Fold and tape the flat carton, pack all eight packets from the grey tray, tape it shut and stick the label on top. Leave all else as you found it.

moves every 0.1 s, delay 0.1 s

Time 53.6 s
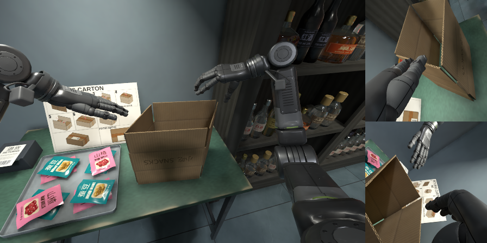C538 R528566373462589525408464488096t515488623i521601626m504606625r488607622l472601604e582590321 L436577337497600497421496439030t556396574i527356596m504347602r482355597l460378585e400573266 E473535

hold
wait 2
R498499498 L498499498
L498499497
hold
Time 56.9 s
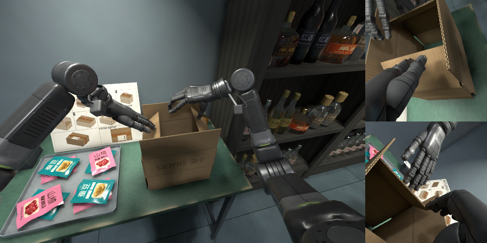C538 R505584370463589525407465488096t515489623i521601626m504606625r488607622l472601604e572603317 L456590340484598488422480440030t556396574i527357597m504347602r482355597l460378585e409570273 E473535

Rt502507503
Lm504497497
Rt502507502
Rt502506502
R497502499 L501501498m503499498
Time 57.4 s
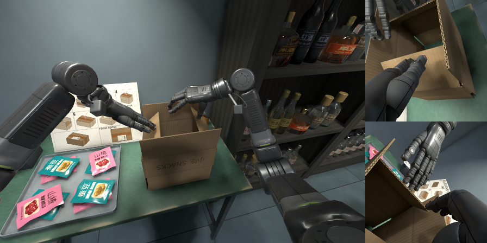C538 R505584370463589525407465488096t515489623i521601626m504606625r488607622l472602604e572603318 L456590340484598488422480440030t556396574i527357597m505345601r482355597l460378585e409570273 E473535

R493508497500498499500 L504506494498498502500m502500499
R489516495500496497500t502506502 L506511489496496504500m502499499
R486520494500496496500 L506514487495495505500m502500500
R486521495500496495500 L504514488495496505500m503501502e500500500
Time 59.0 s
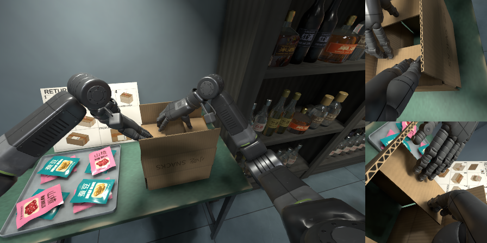C538 R496601368497596528401500488096t515488623i521608623m504606625r488607622l472602603e566600321 L457597334475594478431467436029t556396574i527357597m506348603r482355597l460378585e408570273 E473535

Rt500502501i501500500 Lm498501501
Rt500502501 L498500499
Ri501499501 Lm498500500
Rt501501501i501498501
Lm498500501
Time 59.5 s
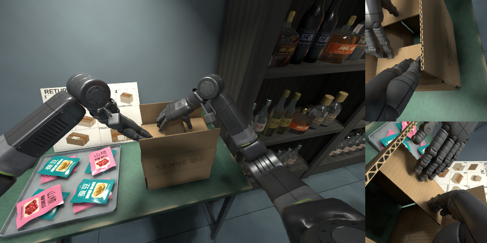C538 R496601368497596528401500488096t515488623i521607624m504607625r488607622l472602603e566600321 L457597334475594478431467436029t556396574i527357597m505347602r482355597l460378585e407570273 E473535

Lm498501501
Ri501498501 Lm498501501
L490492494503498497500m498502502
L474480487508495492500m498501500
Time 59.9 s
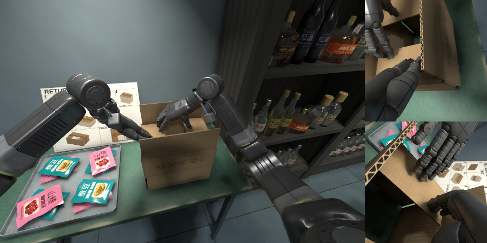C538 R496601368497596528401500488096t515488623i521607624m504607625r488607622l472603603e566600321 L457597334476594478430467436029t556396574i527357597m504347603r482355597l460378585e407570272 E473535

Rt500501500 L465473480512492489500m500500499
Ri500497501l500502499 L470474477513492488500m501498498
Rt500501500 L486480477514493488500
L502486477514493488500m501499500
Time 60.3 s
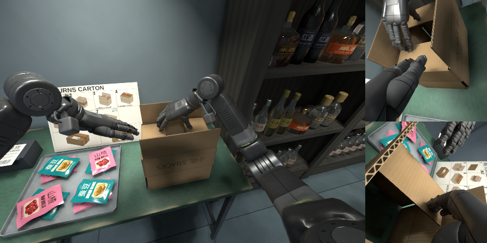C538 R496601368497596528401500488096t515488622i521606624m504607625r488607622l472604603e567600321 L446587326494600495435493425030t556396574i527357597m504346602r482355597l460378585e391575258 E473535

L512491476514493488500
Rt501500500 L517493475514493488500
Rt501497499 L519495477515494489500m500499499
Rt501496498 L520497479515494490500m500499498
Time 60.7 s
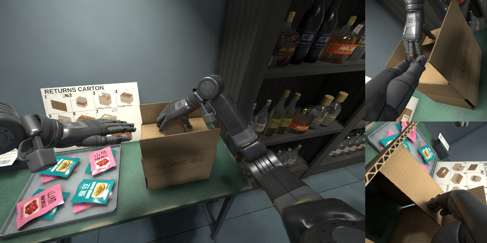C538 R496601368497596528401500488096t515488622i521606624m504607625r488607622l472604602e566600321 L452584317510598517443519420030t556396574i527357597m504346602r482355597l460378585e386584246 E473535

Ri501497501 L523500484516495492500
L525503491517496494500
L529508499518497497500m500499498
L531511505519497500500m500499498
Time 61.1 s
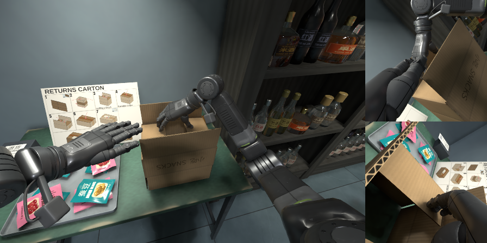C538 R496601369497596528401500488096t515484620i521606624m504607625r488607622l472604602e566600321 L461585314516591537451540423029t556396574i527357597m504348604r482355597l460378585e387592241 E473535

L533514508520498502500m500498497
L532514510520498503500
L532514510520498503500m500497496
L531514511520497502500
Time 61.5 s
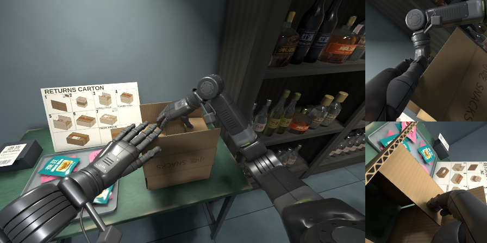C538 R496601369497596528401500488096t515484620i521606624m504607625r488607622l472604602e566600321 L474590319513578561452559435028t556396574i527357597m504349606r482355597l460378585e396606241 E473535

L527515511518497502500
Ri501496501 L522515512515498502500
Ri501495501 L512515513510499501500
L503515515
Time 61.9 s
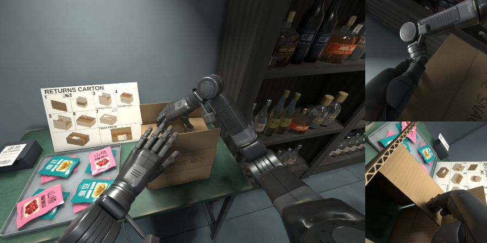C538 R496601369497596528401500488096t515484620i521606624m504607625r488607622l472604602e566600321 L484596325509562578452571448028t556396574i527357597m504349606r482355597l460378585e410620237 E473535

Ri500494502 L497513518
Ri500493502 L495510522501500500500
Ri500492502 L494508524m500499498
Ri500491502 L493510526m501498497e497492510
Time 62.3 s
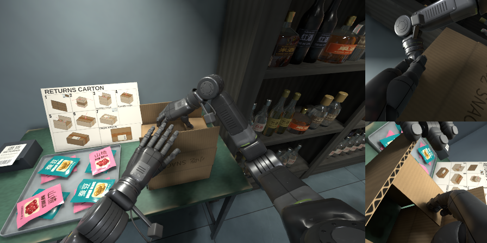C538 R496601369497596528401500488096t514484620i521602625m504607625r488607622l472604602e566600322 L483600334509559580452573451030t556396574i527355595m503348604r482355597l460378585e412621237 E473535

Ri501492502 L492513526e497492511
Ri501492502 L492517526i500502502m502499497e500494509
R501503500t503500501i501493502 L494516519e502497507
L496510510i500503504m502501499e501498504
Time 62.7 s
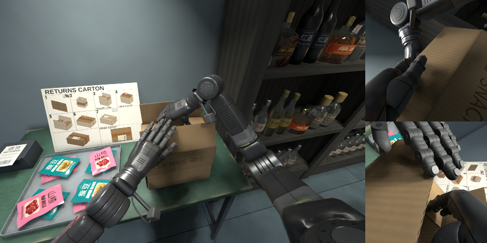C538 R496601369497596528401500488096t514484620i521597626m504607625r488607622l472604602e566601322 L481604343509559580452573452031t556396574i527355594m503345601r482355597l460378585e412619240 E473535

Ri500496501 Lm502503502e500499502
Ri500498500 L498504501i500504505m503504502
Rt503501500i500499500
R501497501i500501500 Lm503502499
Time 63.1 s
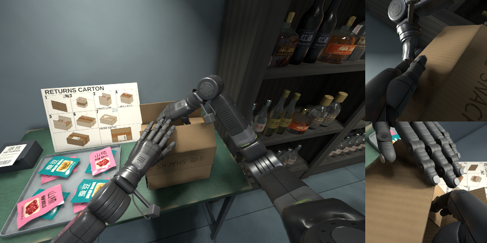C538 R496601369497596528401500488096t514483620i521595627m504607625r488607622l472604602e566601322 L480605344509559580452573452030t556396574i527354594m505348603r482355597l460378585e412619240 E473535

R500479504i500501500 L498503501497499501500m501500498
R499460507t503500500 L498503502496499501500i500505506m499500500
R497449509500499500500t500502502i500505499 L498503503496499500500i500506507m499498499
R496449510t499503503i500509498e487464520 L498505502495499500500m499499501
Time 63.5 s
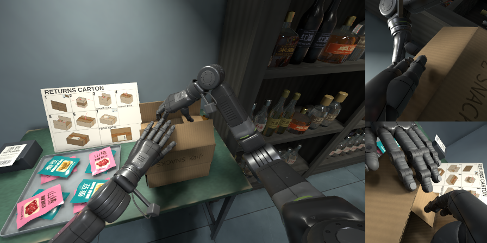C538 R496591371497596528401500488096t517484620i521596627m504607625r488607622l472604602e564596325 L480606344509561579452572450030t556396574i527354594m505348601r482355597l460377585e412618241 E473535

R492457516t498503502i500509498e488462518 L498505502494499500500i500507507
R488468524 L498506501492500499500i500507508m499501502
R482480533 L498508501490500499500i500507508
R479489537 L497510500489499499500r501501501
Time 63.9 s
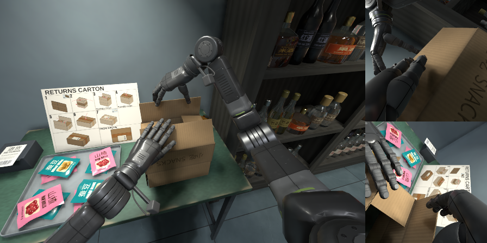C538 R492576379497596527401500487096t515487623i521605624m504607625r488607622l472604602e557582332 L480607345511565575453570446031t556396574i527355595m504345600r482354597l460377585e411617243 E473535

R480498533 L498513497491499500500i500507508
R483504523 L500517493494499500500m501502503
R487510512 L501520489
R492514503 L502521487498499501500m502503504r501502502
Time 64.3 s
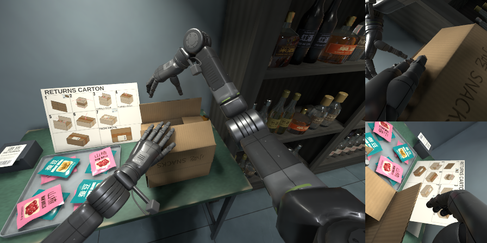C538 R484576391497596527401500487096t515487623i521606624m504607625r488607622l472604602e547573335 L481611343512571570455567440031t556396574i527356597m503344599r482355597l460377585e411617242 E473535

R496521498 L501521488i500507506m502504505
R500522493 L501520491i500506505m502504506
R504515484 L500514495i500505505
R506505475 Li501506506
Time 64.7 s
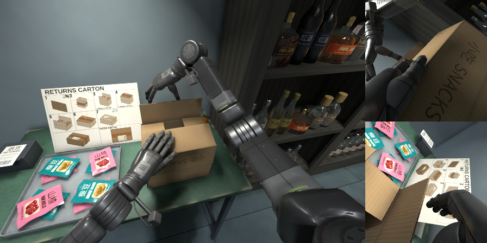C538 R483584390497596527401500487096t515487623i521606624m504607625r488607622l472604602e548577334 L482617340512570570455567441030t556396574i526357597m504346601r482355597l460377585e412620238 E473535

R507501470 Lm501502503r501502503
R507503469t502500500 Li502506506m501503503
R507507470 Lm501502502
R506510472t507500501 L498503499m501502502r500501500
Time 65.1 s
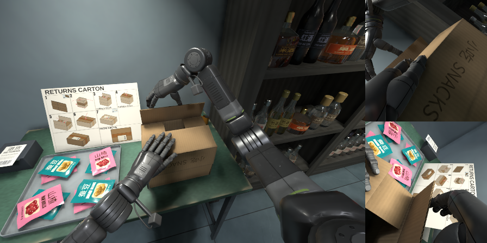C538 R486585379497596528401500487096t510488623i521606624m504607625r488607622l472604602e554585331 L482617339512570570455567441028t556396574i527358598m505348604r483356599l460377585e412621237 E473535

R505514476t508500501 L499503498494499501500i501504504r499499498
R504516479t510500501 L499503497490499500500t499500500i500503504m499500500r499498498
R503518483t512500501 L499503495486499499500i500503503m499500499
R502519487t512500501i502500500 L500503493482500498500m498499498
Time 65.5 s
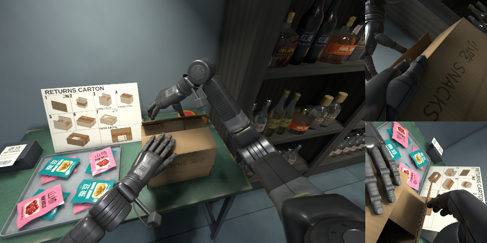C538 R488591369497596528401500487096t511487622i520606624m504607625r488607622l472604602e561593327 L482618338513576564456562435028t555396574i527358599m506349605r482355597l460377585e410619239 E473535

R501519491t512501501 L501503492481500497500i500503503m498499498
R501519494t511501501 L501504492481499497500i500503503m498499498
R500519496 L500504492482499498500i500503503m499499497
R500518498 L500504493484500498500i500503503m499499497
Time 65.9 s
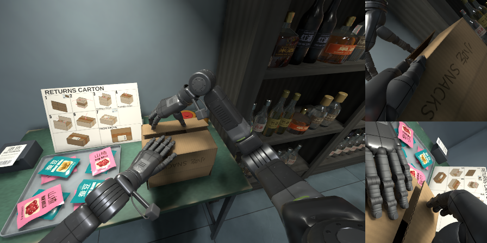C538 R489599367496596528401500487096t518487623i521606624m504607625r488607622l472604602e564597324 L483618334518587546459549423028t555396574i527358598m505348604r482355598l460378585e408614245 E473535

R499512499i501500500 L499504495489500499500m499499496
R499506500t502502501 Lm499498496r500499499
Rt501502501i501499500 Li501504505m499498496r500499499
Rt500502501i501498501 Lm499500497
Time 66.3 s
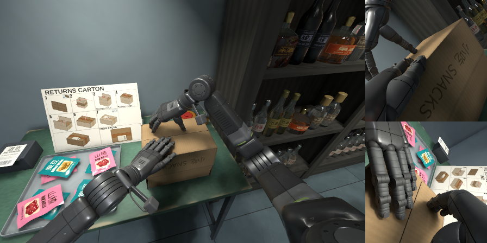C538 R489601367496596528401500487096t520487623i521606624m504607625r488607622l472604602e564598323 L483618333519590540460544420031t555396574i526355595m504345598r482353595l460377585e408613246 E473535

Rt499502501i501496501 L499504499m500501502r500501501
R504492502t499502501i502495502 L497491495m501502504
R513472504t498502501i502494502 L493472487i501506507m501503506
R520455507i501493502 L490455482m501502503
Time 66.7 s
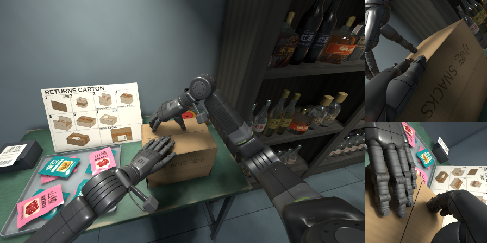C538 R490598367496596527401500487096t519489623i522604625m504607625r488607622l472604602e564598323 L482616332519590539460543419030t555396574i527357598m504345600r482353595l460377585e408612246 E473535

R521449505t498500500i500497501 L490448480i500501502r500502502e485475515
R520451503500499500500i499504499 L488449479498499501500i500497497e485474514
R520455500500499501500t499498499i499506498e510470510 L484453479499497500500i499496496r500502501e486475510
R518466495498500502500i499505499e520473505 L477462480499494500500
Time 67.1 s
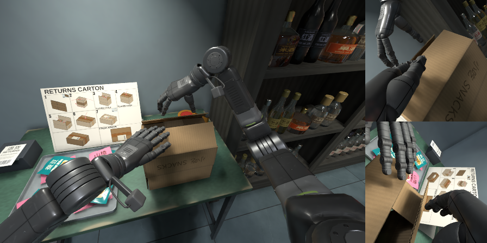C538 R499579369496596527401500486096t516489624i522602625m504607625r488607622l472604602e565587328 L478596324518591537460541418028t555396574i527359600m504347602r482355597l460377585e402603250 E473535

R517477489497501503500e526481499 L468472480499491500500i500499498r500499500
R515488483496502504500e525493494 L459481481499488500500r500499500
R512495478495502505500 L453488481499485500500
R512500476495502506500 L449492481499484500500i500501500
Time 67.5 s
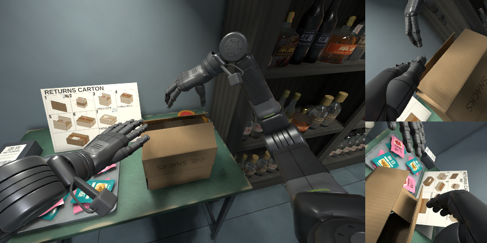C538 R505571364492597523401495488096t515488623i521605624m504607625r488607622l472604602e574579329 L464586317513591539472541413028t555396574i527359600m504347602r482355597l460377585e394597248 E473535

R512500476495502506500 L448493482499484501500i500497496
R513500476494502506500 L448493482499484501500
R513501475494501505500 L449493482499483500500
R513501475494501505500 L448493481499483500500
